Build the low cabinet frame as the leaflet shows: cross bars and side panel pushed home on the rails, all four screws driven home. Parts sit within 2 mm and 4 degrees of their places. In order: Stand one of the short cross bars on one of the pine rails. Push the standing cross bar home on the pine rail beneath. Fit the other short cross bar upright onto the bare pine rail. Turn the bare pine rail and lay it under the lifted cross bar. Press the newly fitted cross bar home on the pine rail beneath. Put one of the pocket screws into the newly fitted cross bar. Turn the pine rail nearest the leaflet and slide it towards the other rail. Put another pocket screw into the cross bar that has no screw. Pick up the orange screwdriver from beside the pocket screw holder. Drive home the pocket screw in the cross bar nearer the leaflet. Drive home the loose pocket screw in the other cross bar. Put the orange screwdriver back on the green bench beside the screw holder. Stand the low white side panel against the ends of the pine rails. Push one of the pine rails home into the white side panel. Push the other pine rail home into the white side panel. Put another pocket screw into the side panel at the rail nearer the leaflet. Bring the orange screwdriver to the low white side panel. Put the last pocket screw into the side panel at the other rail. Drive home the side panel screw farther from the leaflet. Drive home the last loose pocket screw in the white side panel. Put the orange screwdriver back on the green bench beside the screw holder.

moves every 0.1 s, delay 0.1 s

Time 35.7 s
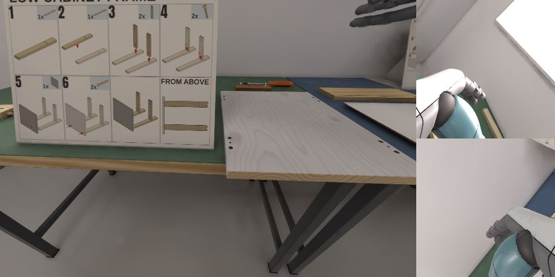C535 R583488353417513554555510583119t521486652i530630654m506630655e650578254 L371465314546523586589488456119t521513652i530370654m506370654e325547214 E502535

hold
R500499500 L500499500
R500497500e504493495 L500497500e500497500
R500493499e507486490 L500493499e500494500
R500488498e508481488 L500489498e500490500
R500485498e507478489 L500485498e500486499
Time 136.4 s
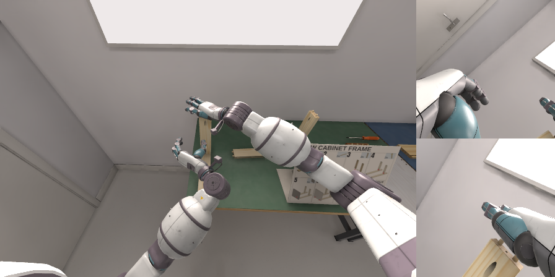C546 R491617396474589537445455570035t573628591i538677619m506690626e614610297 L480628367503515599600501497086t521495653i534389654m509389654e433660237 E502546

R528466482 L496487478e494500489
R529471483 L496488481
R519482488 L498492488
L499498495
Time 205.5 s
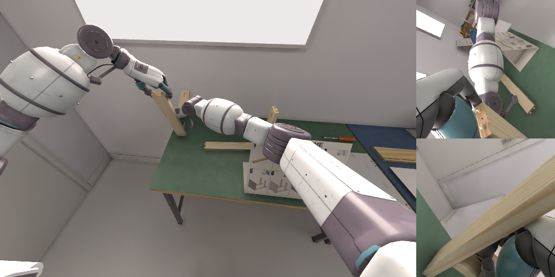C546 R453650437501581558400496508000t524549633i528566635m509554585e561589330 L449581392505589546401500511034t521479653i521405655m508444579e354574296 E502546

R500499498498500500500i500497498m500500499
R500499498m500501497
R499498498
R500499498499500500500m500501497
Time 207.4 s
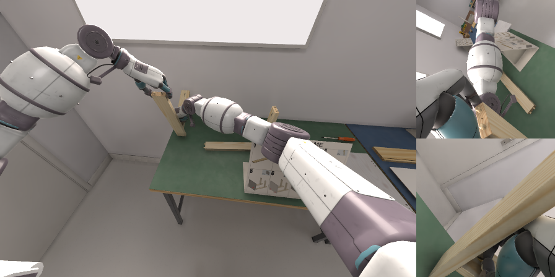C546 R453650436501585553400496509000t524549633i528566635m509555585e560589330 L449581392505589546401500511034t521479653i521405655m508444579e354574296 E502546

R501501500499500500500
hold
hold
hold
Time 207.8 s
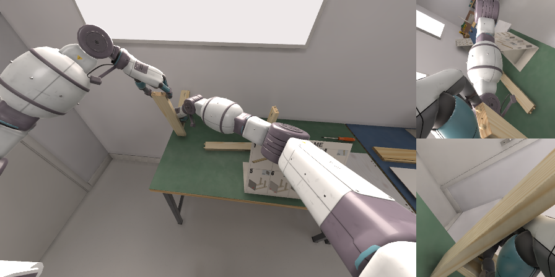C546 R453651436501585552400496509000t524549633i528566635m509555585e559589330 L449581392505589546401500511034t521479653i521405655m508444579e354574296 E502546

R499496499
R499492499
R499488503497502500500
R500488509493503500500
R499487514492504499500
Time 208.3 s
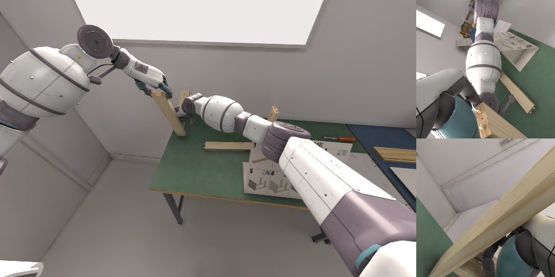C546 R453648436501586551401496510000t524549633i528566635m509555585e559587331 L449581392505589546401500511034t521479653i521405655m508444579e354574296 E502546

R499490515492504499500
R499494509495503499500
hold
R500499500
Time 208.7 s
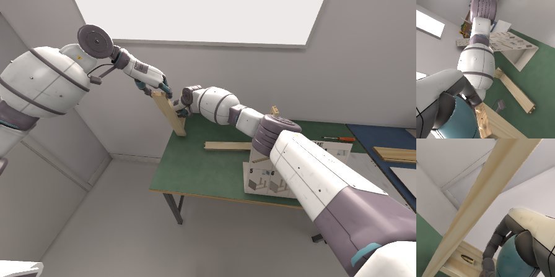C546 R453644440504591542401498515000t524549633i528566635m509555585e551583333 L449581392505589546401500511034t521479653i521405655m508444579e354574296 E502546

hold
hold
hold
hold
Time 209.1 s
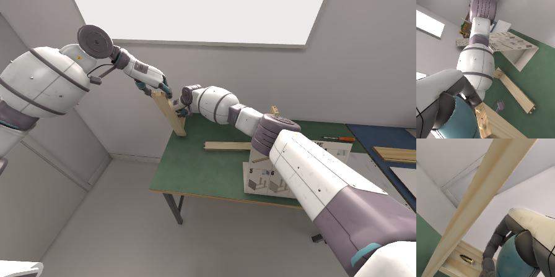C546 R453644440505591542401498515000t524549633i528566635m509555585e551582333 L449581392505589546401500511034t521479653i521405655m508444579e354574296 E502546

hold
hold
R501503500503503503500
R502506501506506506500e519509497
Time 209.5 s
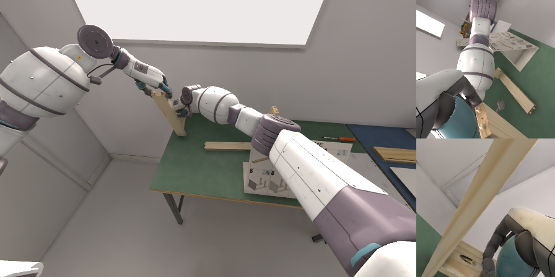C546 R453644440505590542401498515000t524549633i528566635m509555585e551582333 L449581392506589546401500511034t521479653i521405655m508444579e354574296 E502546

R504509500508507508500t500502499
R504507500508506507500
R502508499505504505500
R500507500
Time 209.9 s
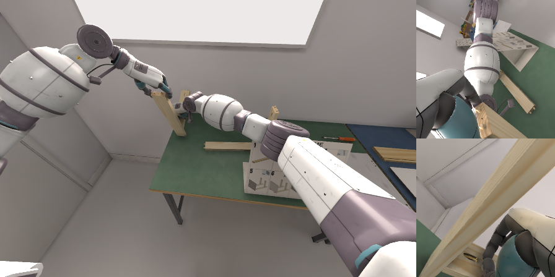C546 R454647440501586551404487523000t524549633i528566635m509555585e558587331 L449581392505589546401500511034t521479653i521405655m508444579e354574295 E502546

R499506499
R500505498
R500504496
R501503496
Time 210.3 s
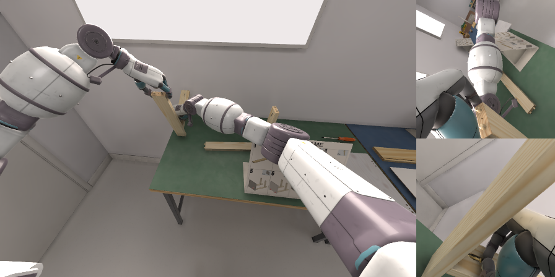C546 R454649440500586551404486524000t524549633i528566635m509555585e560589330 L449581392506589546401500511034t521479653i521405655m508444579e354574296 E502546

R500503496
R499503497t501502499i500498499
R499503498t502503499i501497498m500500499
Rm500500498
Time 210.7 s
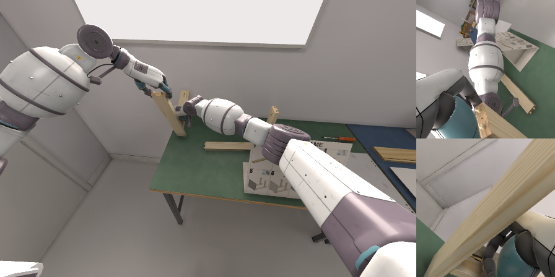C546 R453649439500586552404486524000t522549632i528566635m509555585e560590330 L449581392505589546401500511034t521479653i521405655m508444579e354574296 E502546

Rm500501497
hold
hold
R500500501m500500499
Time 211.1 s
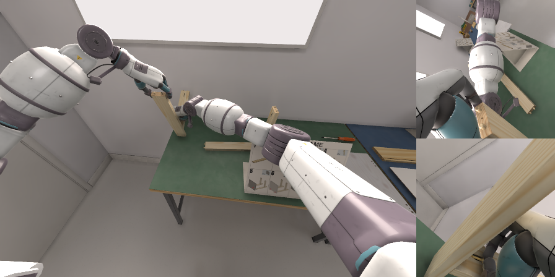C546 R453649439500586552404486524000t522550632i528565635m509555582e560590330 L449581392505589546401500511034t521479653i521405655m508444579e354574296 E502546

R500498502t502502499i500498499
R500498502502500500500t500501500i500499500
R500498501504500500500t500499500i500501500m500500502
Rt500495500i499506500m500499506
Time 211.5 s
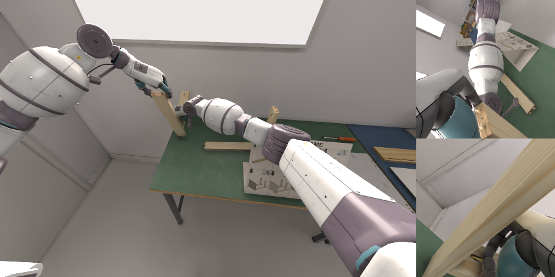C546 R453649439500585553404485524000t523550632i528565635m509555581e560590330 L449580392505589546401500511034t521479653i521405655m508444579e354574295 E502546

Rt501491501i499509500m500499509
R499500499i498509500m500500507
R499501497m500500505
R499503496m500500503
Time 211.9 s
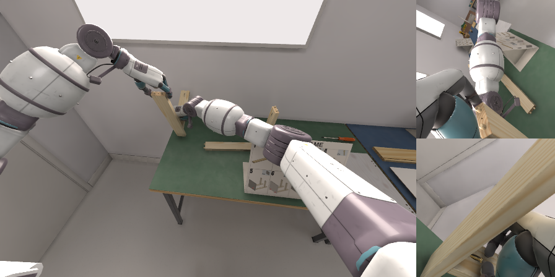C546 R453648439500584554404485523002t524542633i527575635m509555590e561590329 L449580392505589546401500511034t521479653i521405655m508444579e354574296 E502546

R500504497
R500504499
R500504501m500500501
R500503501t501499500
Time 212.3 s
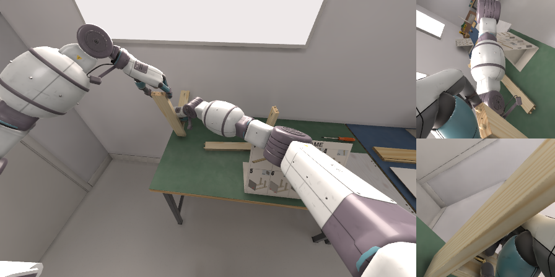C546 R453649438500584554404485523004t524541633i526576635m509554592e562591329 L449580392505589546401500511034t521479653i521405655m508444579e354574296 E502546

hold
hold
R500502500
R500501499t501501501i500499501
Rt501504501i501496501
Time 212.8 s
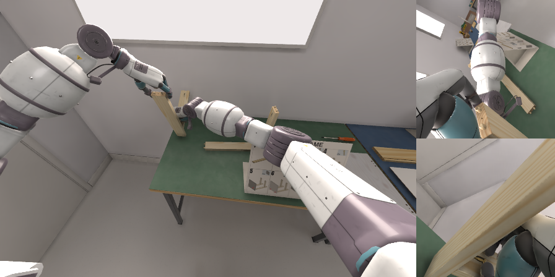C546 R453650438500584554404485523004t524541633i526576635m509554593e562591329 L449581392505589546401500511034t521479653i521405655m508444579e354574296 E502546

hold
Rt500504500i501495500
Rt499504500i500495500
Ri500495500
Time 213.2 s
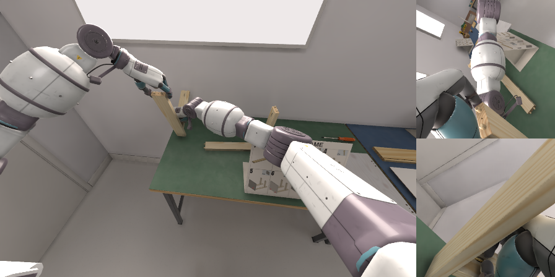C546 R453649438500584554404485523000t524545633i527572636m509554593e562591329 L449580392505589546401500511034t521479653i521405655m508444579e354574296 E502546

Rt500503500i500495500
Rt500504500i500496500
Rt500500499i500499499 Lt503468492
Rt501503498i501498498m500500498
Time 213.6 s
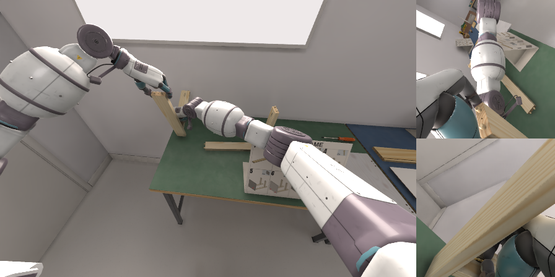C546 R453649438500584554404485523000t524547634i527568636m509554593e562591329 L449580392505589546401500512034t521479653i521405655m508444579e354574296 E502546

Rt501503497i501497498m500499496
Rt501504498
Rm500500496
Rm500500496
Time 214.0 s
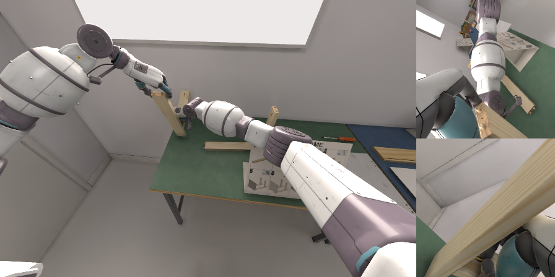C546 R453649438500584554404485523000t524547633i528568635m509553589e562591329 L449580392505589546401500512034t521479653i521405655m508444579e354574296 E502546

Rm500500496
R500499500501500499500
R500499500501499498500m500500496
R499499500501497497500
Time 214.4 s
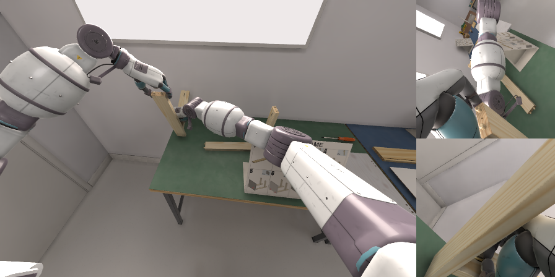C546 R453649438501584555404486523000t524547633i528568636m509554585e562591329 L449580392505589546401500511034t521479653i521405655m508444579e354574296 E502546

R499499501500495496500
R499499501500494496500i500496498m500501498
R499500500500496497500
R500501499500498498500
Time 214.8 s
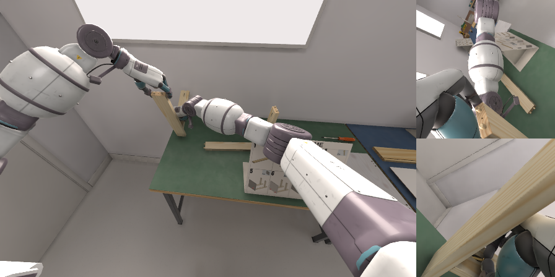C546 R453649438501583556402490517000t524547633i527568635m509554581e561589330 L449580392505589546401500511034t522479653i521405655m508444579e354574296 E502546

R500501499
hold
hold
hold
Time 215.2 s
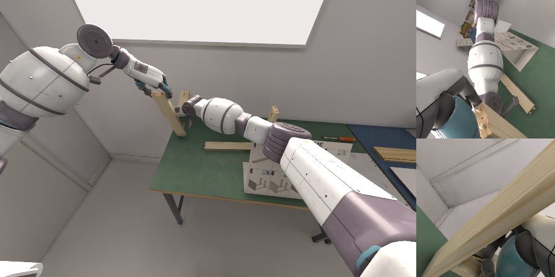C546 R453649438502583556402491516000t524547633i527568636m509555581e561588331 L449580392505589546401500511034t522479653i521405655m508444579e354574296 E502546

R500501501496500500500
R500501501493500501500e493492504
R500500501492500501500
R501500501492500501500
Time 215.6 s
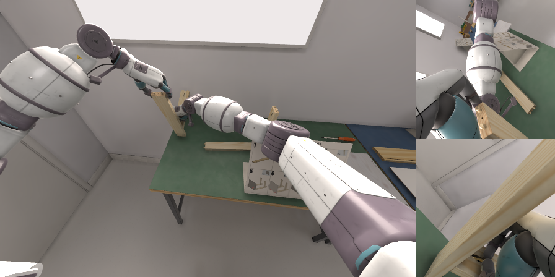C546 R453649438501586551402492516000t524547633i527568636m509555581e559587331 L449580392505589546401500511034t522479653i521405655m508444579e354574296 E502546

hold
hold
hold
R500501501496500500500
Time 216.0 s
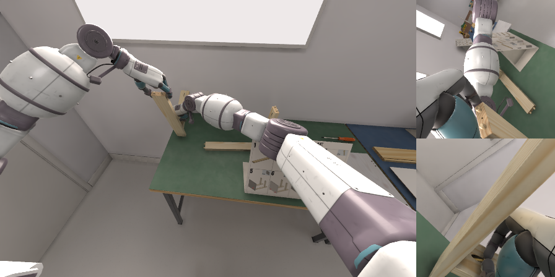C546 R453649438500589545402492517000t524547633i527568636m509555581e557586332 L449580392505589546401500511034t522479653i521405655m508444579e354574296 E502546

R500501502492500501500
R499500502490500501500
R500501501491500501500
R499500500494500501500
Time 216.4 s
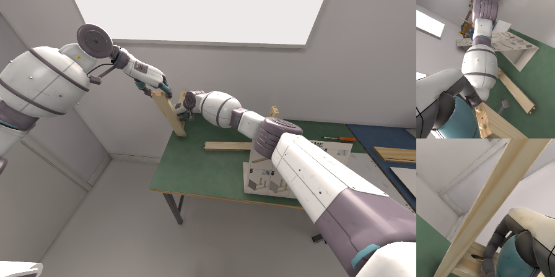C546 R453649438499593536402493517000t524547633i527568636m509555581e553585332 L449580392505589546401500511034t522479653i521405655m508444579e354574296 E502546

hold
hold
Rt501502499i501497499
Rt500501500i500499500
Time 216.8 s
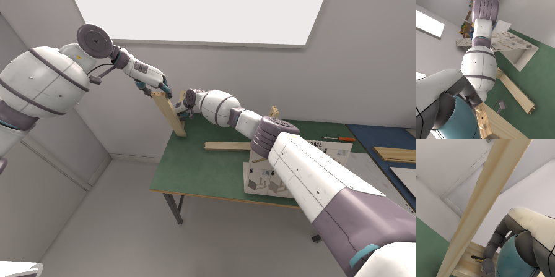C546 R453649438499594533402493518000t524547633i527568636m509555581e550584333 L449580392505589546401500511034t522479653i521405655m508444579e354574296 E502546

Rt500499500i500501500
hold
Rt500498500i500502500
Rt500496500i499504500m500499504
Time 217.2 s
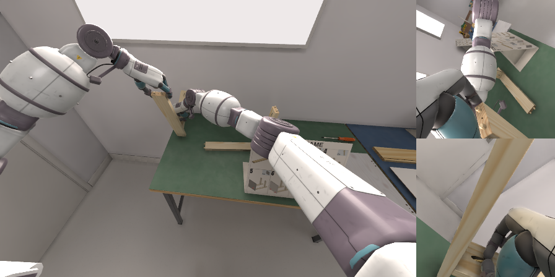C546 R453650438499594533402493518000t524547633i527569636m509555581e550584332 L449580392505589546401500511034t522479653i521405655m508444579e354574296 E502546

Rt500494500i499507500m500500507
Rm500499509
Rm500500507
Rm500500505
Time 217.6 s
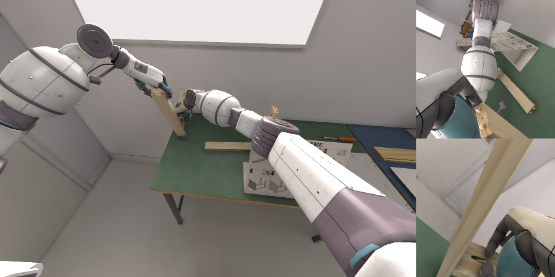C546 R453649438499594533402493518003t524541633i526575636m509554589e550584332 L449580392505589546401500511034t522479653i521405655m508444579e354574296 E502546

hold
R500500500
R500499499501500500500
R500500499506500499500
R500501498512500499500m500500501
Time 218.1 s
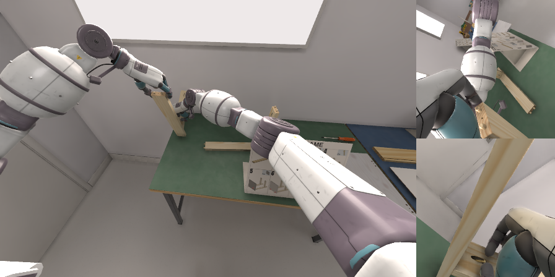C546 R453649438499594533402493518004t524540633i526576636m509554592e551584332 L449580392505589546401500511034t522479653i521405655m508444579e354574296 E502546

R501502497517500499500
R501502496517500499500e525504497
R500502497511500500500
R499501498 Lt501468492
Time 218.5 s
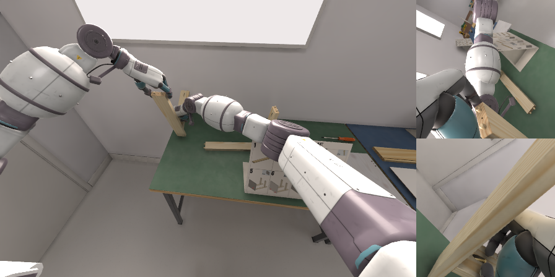C546 R453650437501586551402491516004t524540633i526576636m509554593e560587331 L449580392505589546401500511034t522479653i521405655m508444579e354574296 E502546

R499503499
R499502500
hold
hold
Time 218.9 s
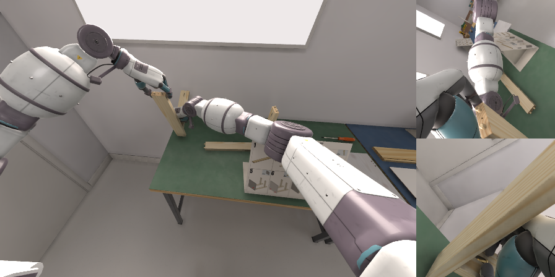C546 R453650437500584554402490516004t524540633i526576635m509554593e561587331 L449581392505589546401500511034t521479653i521405655m508444579e354574296 E502546

Rt501501500
R500502500i500498500
Rt501505500i501495500
hold
Rt500504500i501495500
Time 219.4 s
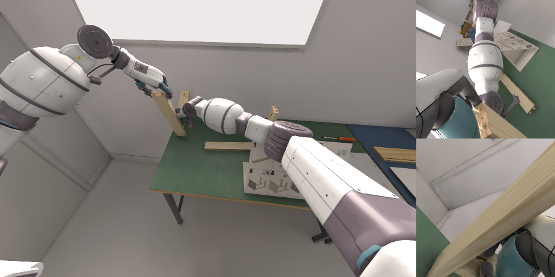C546 R453650437500584554402490516000t524543633i527573635m509554593e561587331 L449581392505589546401500511034t521479653i521405655m508444579e354574296 E502546

Rt499503500i500495500
Rt499503500
Rt500503500i500496501
Rt500500499i500499500
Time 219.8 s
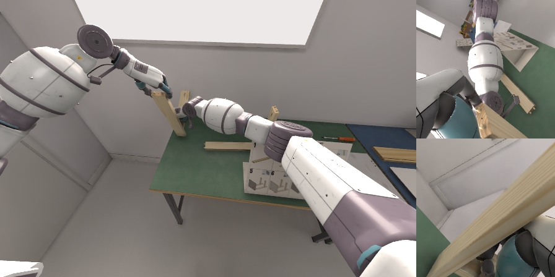C546 R453650437500584554402490516000t524546634i527568635m509554593e561587331 L449581392506589546401500512034t521479653i521405655m508444579e354574296 E502546

Rt501502498i501498499m500500497
Rm500499496
Rt501504498i501497498
Ri500497499m500500496
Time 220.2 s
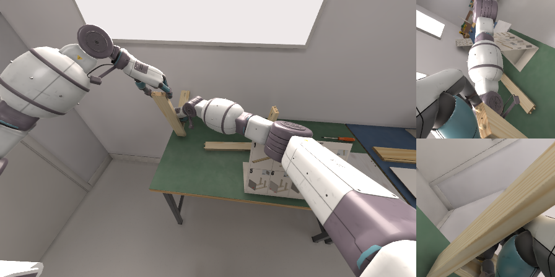C546 R453650437500584554402490516000t524546633i528568635m509554590e561587331 L449581392506589546401500512034t521479653i521405655m508444579e354574296 E502546

Rm500500496
Rm500500496
Rm500500496
hold
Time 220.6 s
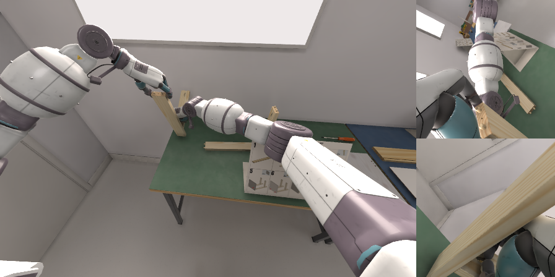C546 R453650437500584554402490516000t524546633i527568635m509553585e561587331 L449581392506589546401500512034t521479653i521405655m508444579e354574296 E502546

Rm500501497
R500500502
R500499503498500500500
R500499503496500500500m500501498
R500500502494500501500
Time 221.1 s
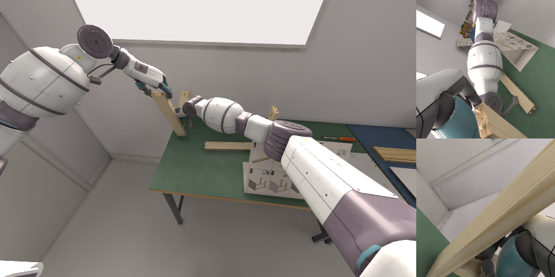C546 R453650437500585553402490516000t524546633i527568635m509554582e561587331 L449581392506589546401500511034t521479653i521405655m508444579e354574296 E502546

R501501501492500501500
R501501500494500501500
R500501500497500500500
hold
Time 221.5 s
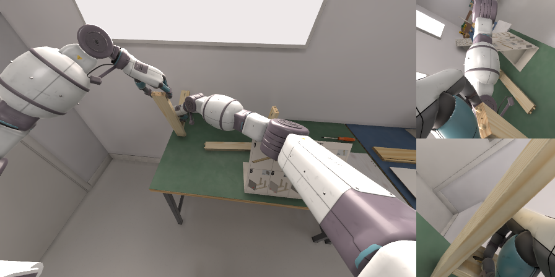C546 R453650437499589545402490517000t524549632i528567635m509555580e558586332 L449581392506589546401500511034t521479653i521405655m508444579e354574296 E502546

R500501501i500498499
hold
hold
Rt500498501i500501500m500500503
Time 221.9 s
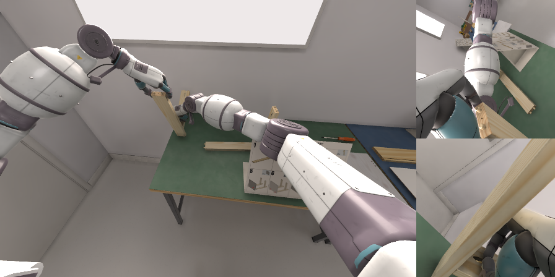C546 R453650437499589545402491517000t525549631i528566635m509555580e558586332 L449581392506589546401500512034t521479653i521405655m508444579e354574296 E502546

Rt500494502i499506501m500500507
Rt500491502i499510501m499501509
Rt500491502m499500508
Rm500499506
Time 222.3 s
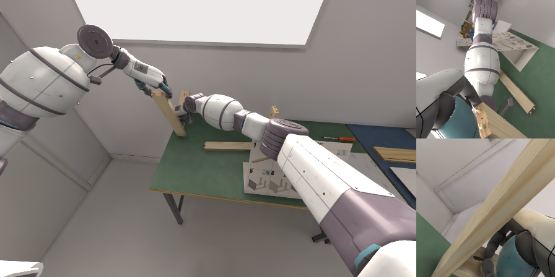C546 R453650437499589545402491517001t525543633i527573635m509555588e558586332 L449581392506589546401500511034t521479653i521405655m508444579e354574296 E502546

Rm500499504
hold
R500499500
R500497499t500501500
R500494498
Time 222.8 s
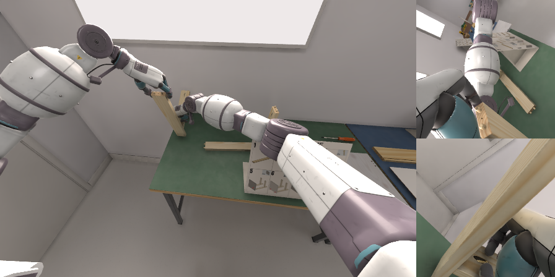C546 R453650437499589545402491517006t524539633i527576636m508554593e558586332 L449581392506589546401500511034t521479653i521405655m508444579e354574296 E502546

R500490498
R500486498
R500482499
R500482500e505488504
